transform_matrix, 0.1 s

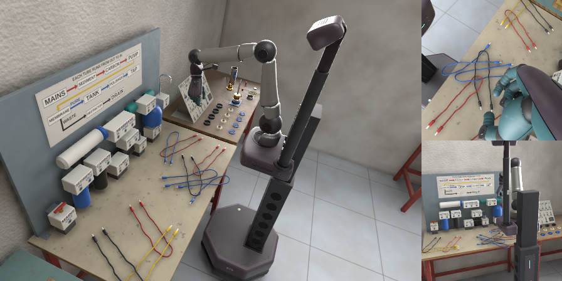R 434 -10 419, -25 -39 -89, -11 92 -37, 15, tips 17 26 106, 17 69 108, 6 44 74, -10 40 66, -21 39 60. Base. Camera 38 1195 1161, 20 -76 -62, -92 -36 14
matrix: -0.962 -0.112 -0.248 0.434 -0.007 0.922 -0.387 -0.010 0.272 -0.370 -0.888 0.419; gripper: 0.015; thumb: 0.017 0.026 0.106; index: 0.017 0.069 0.108; middle: 0.006 0.044 0.074; ring: -0.010 0.040 0.066; little: -0.021 0.039 0.060
base: 0.000 0.000 0.000

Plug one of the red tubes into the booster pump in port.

matrix: -0.902 -0.396 -0.174 0.444 -0.295 0.857 -0.423 -0.056 0.316 -0.331 -0.889 0.337; middle: 0.006 0.044 0.075
